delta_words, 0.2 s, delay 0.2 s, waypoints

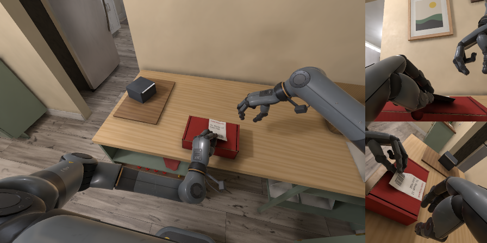R 266 463 410, -1 100 0, -92 -1 39, 31, tips 17 23 124, 26 70 125, 6 71 124, -13 40 67. L 124 512 347, 56 41 72, 25 75 -61, 0, tips 17 -40 123, 24 -51 125, 6 -54 125, -13 -42 58. Base. Head 12 50. Camera 1408, 0 77 64, 100 0 0

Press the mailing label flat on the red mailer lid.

R left 68 down 16 away 14 ccw 5t500500500i500501499m500500500r500500501 L left 1 near 3 cw 3t500494498i499502499m500503498r500500499 B500500500
